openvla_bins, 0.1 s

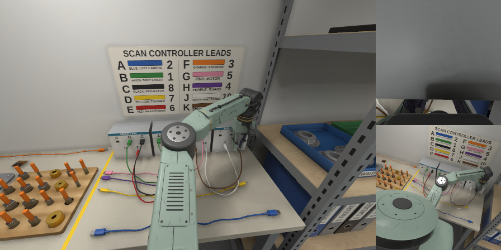R 244 100 716, -1 85 53, 99 -6 11, 20. Base. Camera 490, 0 -87 -49

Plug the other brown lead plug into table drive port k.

128 128 128 128 128 128 48 128 128 128
